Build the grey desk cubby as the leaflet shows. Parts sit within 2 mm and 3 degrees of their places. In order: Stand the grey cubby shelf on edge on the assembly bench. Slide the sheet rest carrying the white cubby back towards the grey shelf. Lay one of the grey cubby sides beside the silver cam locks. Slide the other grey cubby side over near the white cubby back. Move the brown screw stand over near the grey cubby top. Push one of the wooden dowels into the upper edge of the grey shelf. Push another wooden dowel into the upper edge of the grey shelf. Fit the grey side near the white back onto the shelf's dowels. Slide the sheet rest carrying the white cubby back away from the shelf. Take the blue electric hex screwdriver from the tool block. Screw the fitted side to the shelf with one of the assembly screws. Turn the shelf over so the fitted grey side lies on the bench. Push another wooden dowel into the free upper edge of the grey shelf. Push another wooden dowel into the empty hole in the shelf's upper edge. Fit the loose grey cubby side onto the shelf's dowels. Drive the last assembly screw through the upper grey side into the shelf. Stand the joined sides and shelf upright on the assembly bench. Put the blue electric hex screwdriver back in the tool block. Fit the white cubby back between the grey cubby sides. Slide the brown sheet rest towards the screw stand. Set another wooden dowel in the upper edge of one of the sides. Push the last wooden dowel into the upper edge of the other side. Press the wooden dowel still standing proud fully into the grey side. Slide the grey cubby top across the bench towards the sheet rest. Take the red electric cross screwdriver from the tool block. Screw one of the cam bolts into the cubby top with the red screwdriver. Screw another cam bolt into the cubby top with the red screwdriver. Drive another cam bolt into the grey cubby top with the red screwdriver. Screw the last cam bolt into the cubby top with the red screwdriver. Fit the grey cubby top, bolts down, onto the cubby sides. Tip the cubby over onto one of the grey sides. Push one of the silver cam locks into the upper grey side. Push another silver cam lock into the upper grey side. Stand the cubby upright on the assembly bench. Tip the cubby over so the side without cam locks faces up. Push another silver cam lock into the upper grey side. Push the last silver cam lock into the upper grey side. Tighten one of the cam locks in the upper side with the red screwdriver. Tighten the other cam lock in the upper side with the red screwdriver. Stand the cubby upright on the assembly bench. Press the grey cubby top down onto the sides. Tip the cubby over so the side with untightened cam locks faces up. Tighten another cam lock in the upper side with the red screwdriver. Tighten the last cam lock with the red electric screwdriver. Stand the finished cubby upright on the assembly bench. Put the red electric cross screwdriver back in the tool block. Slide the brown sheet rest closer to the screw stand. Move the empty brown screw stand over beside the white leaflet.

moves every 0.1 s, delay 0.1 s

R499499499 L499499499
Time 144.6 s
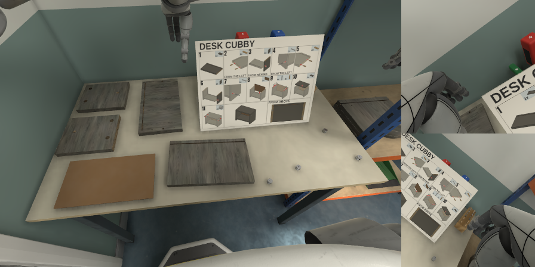C553 R621566339500600500479500598104t509490633i525612635m507613635r489613631e654564246 L487572385500600500521500402104t509510633i525388635m507387635r489387631e416521317 E489552

R499497499 L499498499
R499494499e500494501 L499494498e502496501
R499489498e500489500 L499489498e502491501
R499484498e500484500 L499484498e502486501
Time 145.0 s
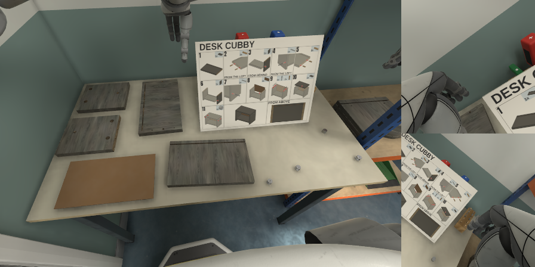C553 R620566339500600500479500598104t509490633i525612635m507613635r489613631e654564246 L487572385500600500521500402104t509510633i525388635m507387635r489387631e416522317 E489552

R499479498e500481501 L499480498e502482501
R499475499e500476502 L499475499e502478501
R499471499e500473502 L499471499e503475501
R499470498e501472503 L499470499e503475500
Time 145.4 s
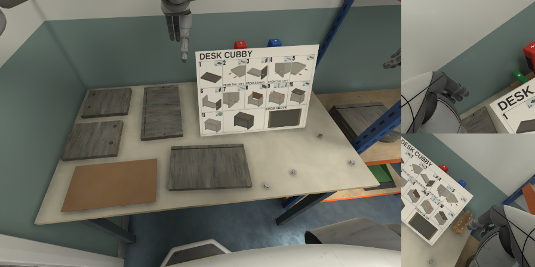C553 R620565339500600500479500598104t509490633i525612635m507613635r489613631e654565246 L487572385500600500521500402104t509510633i525388635m507387635r489387631e415522317 E489552

R499475498e500477502 L499475499e502479500
R499479498e500480501 L499479498e502481501
R499479499e500479501 L500479498e502480501
R499477499e500477501 L499477499e502479501
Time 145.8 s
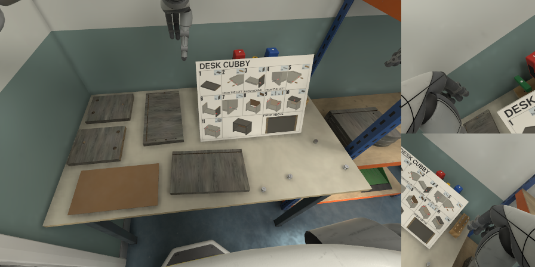C553 R620564339500600500479500598104t509490633i525612635m507613635r489613631e654564247 L487571385500600500521500402104t509510633i525388635m507387635r489387631e416521317 E489552

R499476498e500476501 L499476499e502479501
R499475498e500475501 L499475498e502478501
R499477498e500476500 L499477498e502479501
R499477499e500477501 L499478498e502479501
